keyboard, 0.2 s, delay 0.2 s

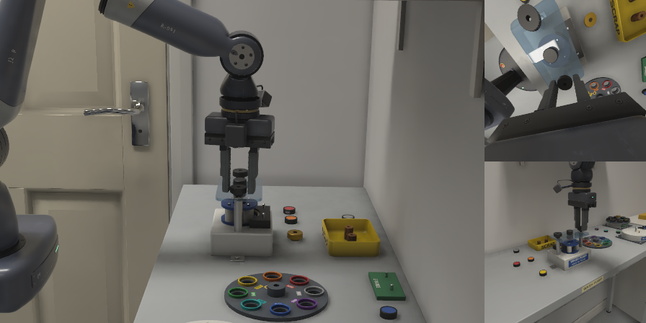R -2 363 1183, -1 100 0, 98 1 -18, 33. Camera 1340, 0 26 97, 100 -1 0

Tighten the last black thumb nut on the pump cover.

> f1 s1 q23
